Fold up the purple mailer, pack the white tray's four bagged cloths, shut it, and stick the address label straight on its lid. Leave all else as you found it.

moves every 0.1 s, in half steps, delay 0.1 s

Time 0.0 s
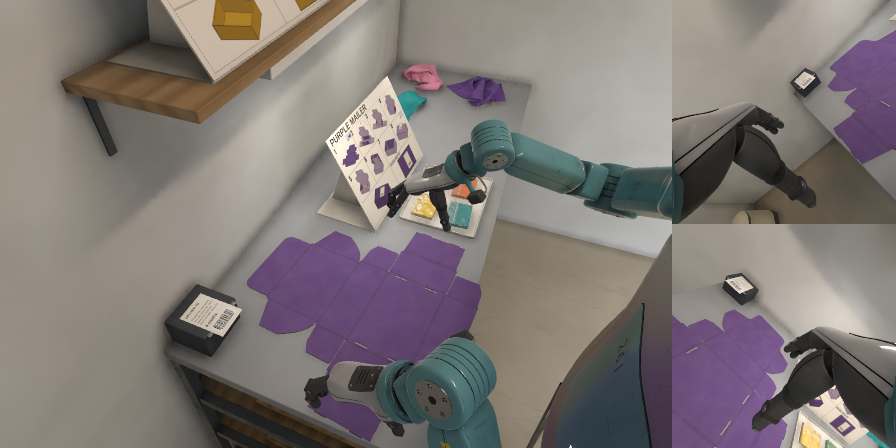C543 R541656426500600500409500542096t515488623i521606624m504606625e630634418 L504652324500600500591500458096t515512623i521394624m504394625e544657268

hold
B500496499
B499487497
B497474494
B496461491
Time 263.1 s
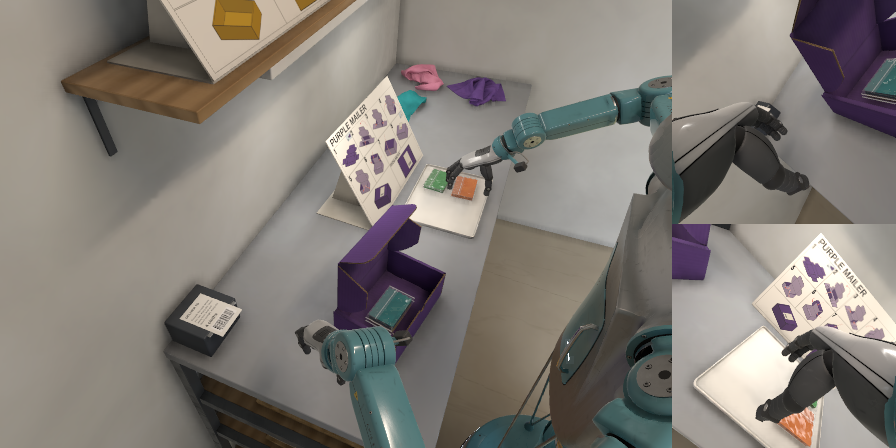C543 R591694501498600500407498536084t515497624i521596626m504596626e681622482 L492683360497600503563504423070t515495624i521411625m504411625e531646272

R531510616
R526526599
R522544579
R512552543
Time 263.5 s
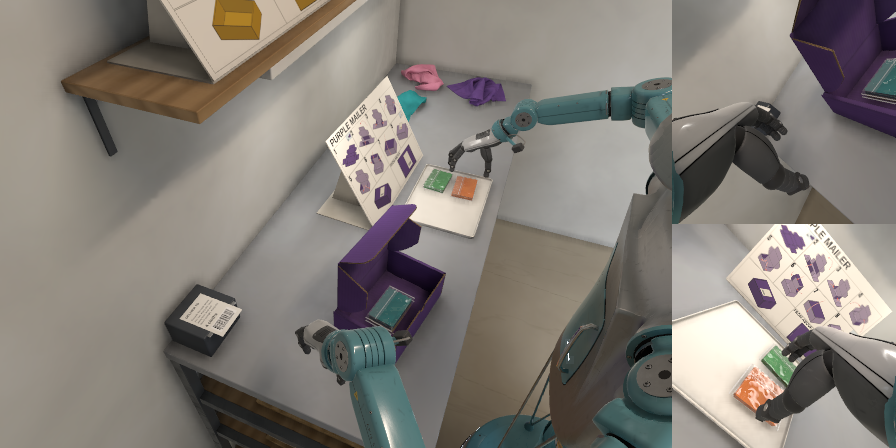C543 R597698524498600500407498536084t515497624i521596626m504596626e679624482 L492683360497600503563504423070t515495624i521411625m504411625e531646272

R504546514
R502528501
hold
hold
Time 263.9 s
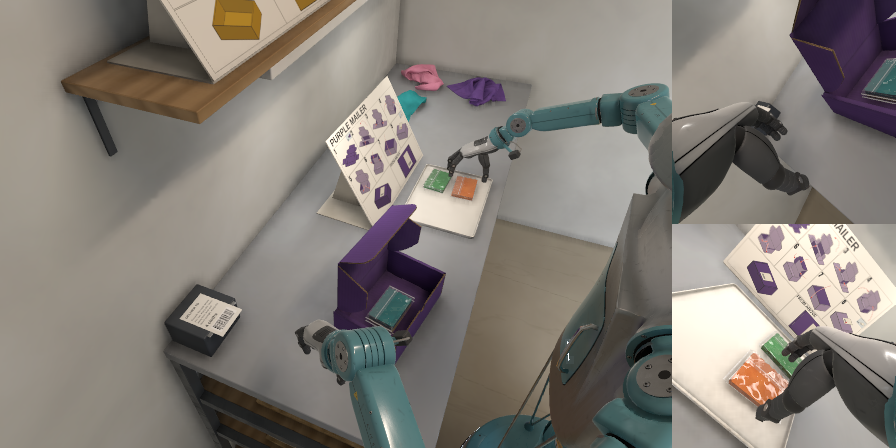C543 R598706528498600500407498535084t515497624i521596626m504596626e674628483 L492683361497600503563504423070t515495624i521411625m504411625e531646272

hold
R502516497500504500500t500502500
R505534497500508500500t500508501i500496501m500498500
R504542498t500503500i500498500e489508501
R501540498t500505501i500497500e481510505
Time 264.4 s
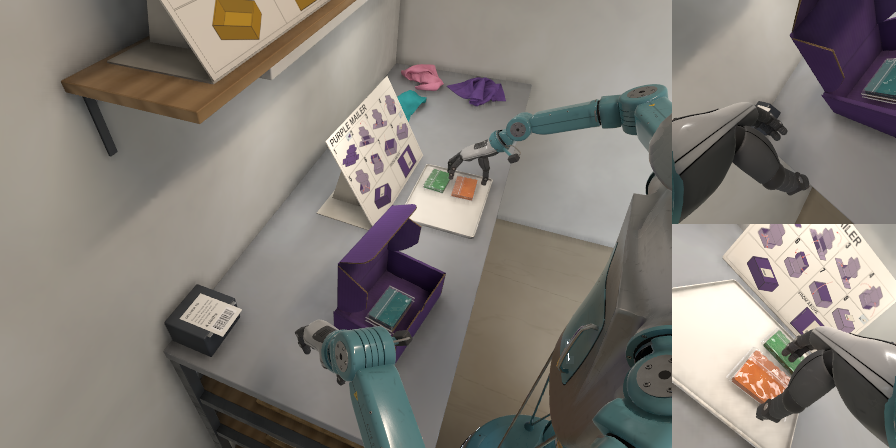C543 R599711527498600500408498539079t515501625i521594626m504595626e673629483 L492683360497600503563504423070t515495624i521411625m504411625e531646272

R500530500t501511501i499493501m500496500e485510503
R500522500t500499500i500501500m500500499e493510499
R502512501t500495499i500502499m500499500
Rm500501500
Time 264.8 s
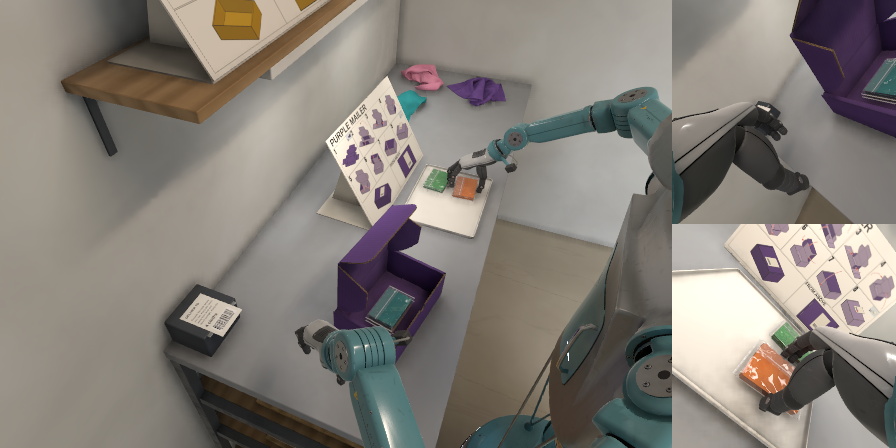C543 R599716527498600501408498539069t516507625i521590627m504592625e671631484 L492683361497600503563504423070t515495624i521411625m504411625e531646272

Rt500494499
Rt500496499
hold
R501502498t500502500i500496500m500497500
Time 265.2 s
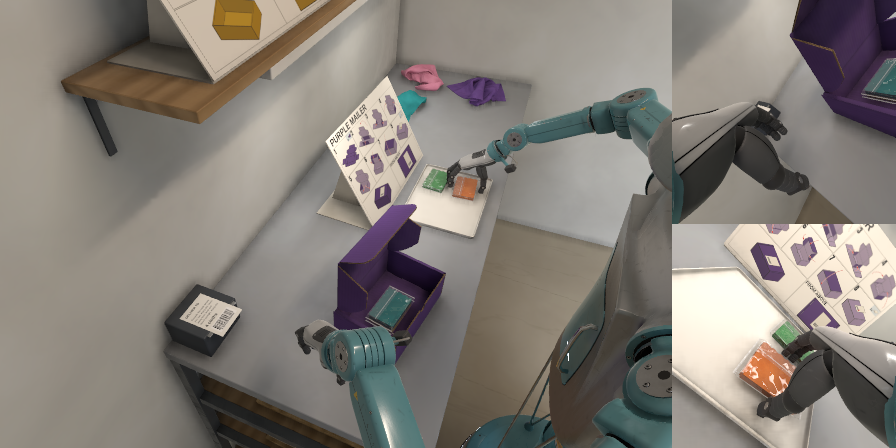C543 R599717528499600500408499539078t515500624i521593625m504593625e671631484 L492683360497600503563504423070t515495624i521411625m504411625e531646272

Rt500506500i500494500m500495500
Rt500507500i500494500
Rt500507500i500495500m500495500
Rt500503500i500498500m500499500
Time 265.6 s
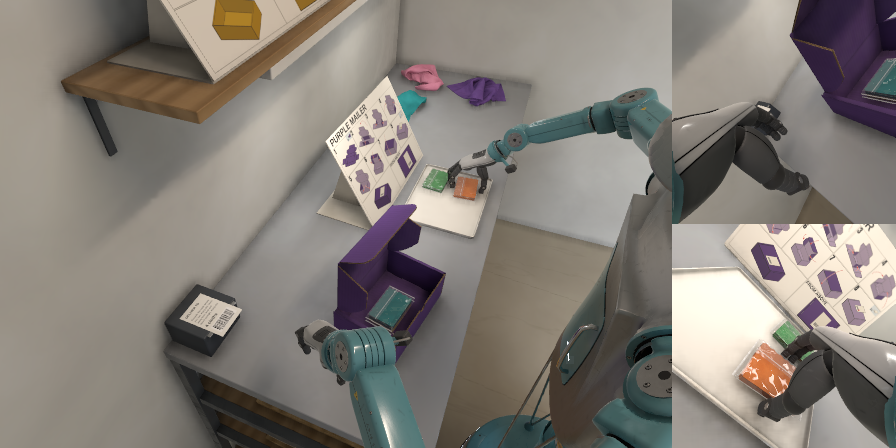C543 R599717527499600501408499539070t515503624i521588625m504589625e671631484 L492683360497600503563504423070t515495624i521411625m504411625e531646272

Rt500504501i500498500m500499500
R500498500t500504501i500498500m500499500
R500480500
R498454499
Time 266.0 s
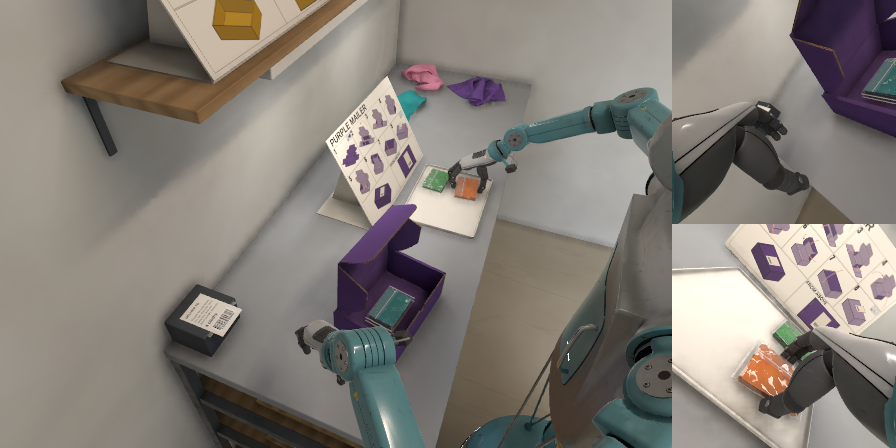C543 R599715527499600500408499539065t515507625i521585625m504588625e672630484 L492683361498600503563504423070t515495624i521411625m504411625e531646272

R497424495
R496410486
R488426457
R478452424
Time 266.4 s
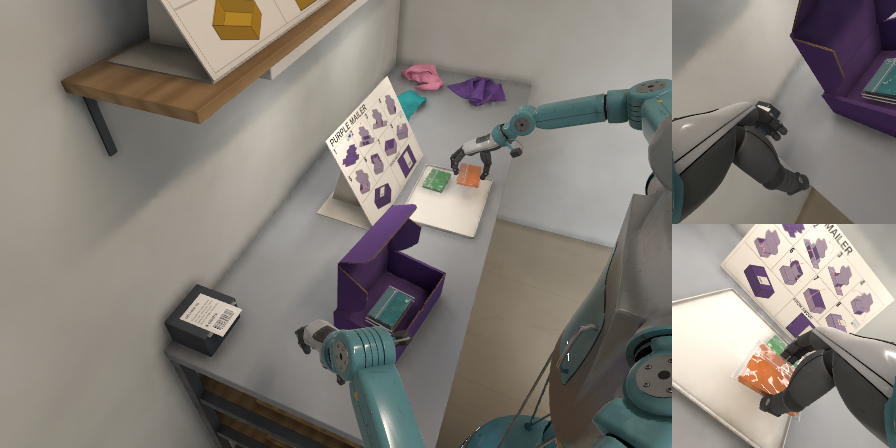C543 R598700525498600501408498539064t515507625i521585625m504587625e677625483 L492683360497600503563504423070t515495624i521411625m504411625e531646272

R472474406500498500500
R471488401
R472496399
R471496398
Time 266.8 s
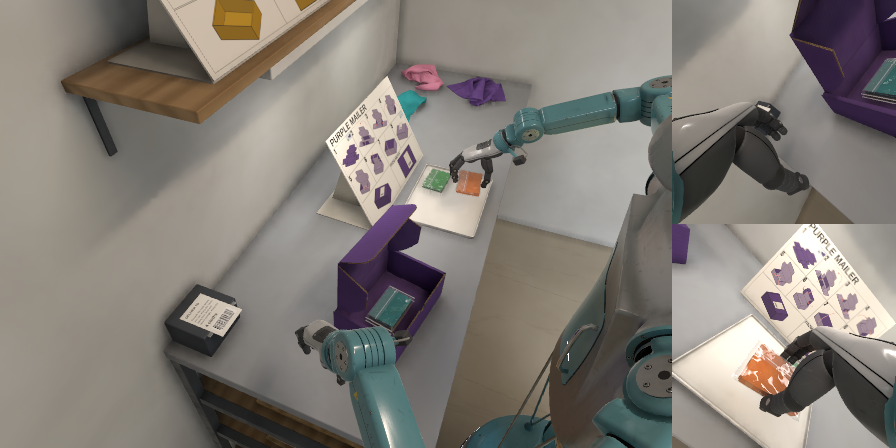C543 R592695505499600501407498538064t515507625i521585625m504587625e682622481 L492683360497600503563504423070t515495624i521411625m504411625e531646272

R471494398497498500500
R471496398
R472496399
R472494399
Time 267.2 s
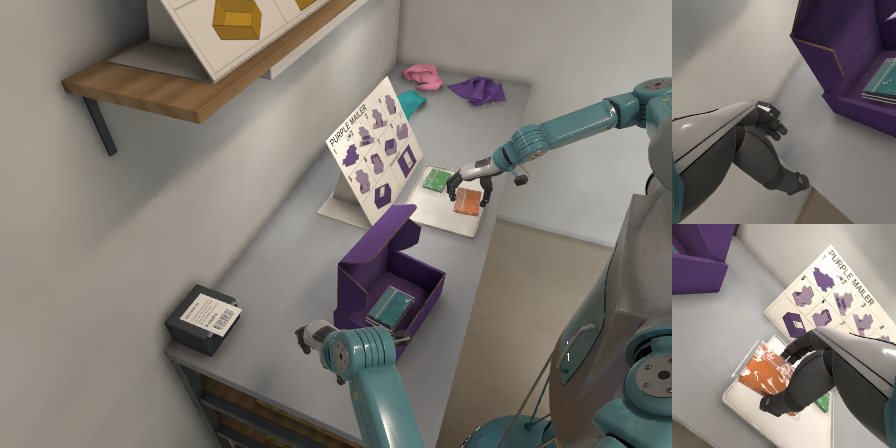C543 R586694483498600501407498537064t515507625i521585625m504587625e679624482 L492683360497600503563504423070t515495624i521411625m504411625e531646272

R472494399500498500500e450518512
R470496400
R470496400
R471496401
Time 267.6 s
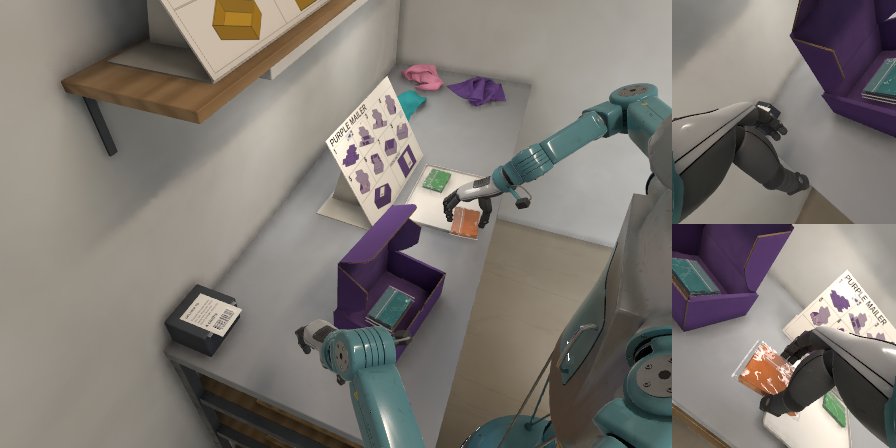C543 R579693461498600501407498536064t515507625i521585625m504587625e669628485 L492683360497600503563504423070t515495624i521411625m504411625e531646272

R466496402
R460496402e392540491
R452498406500504500500e381540480
R445498411500506500500e378540467
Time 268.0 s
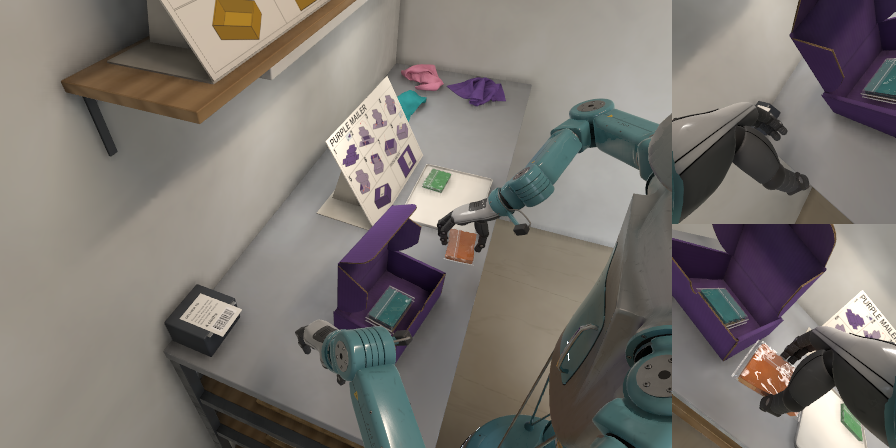C543 R571692440498600501407498537064t515507625i521585625m504587625e649637485 L492683361497600503563504423070t515495624i521411625m504411625e531646272

R441500413500506500500e381538454
R439500416500506500500e385532445
R432500421500510500500e393526436
R424500432500512500500e404518432
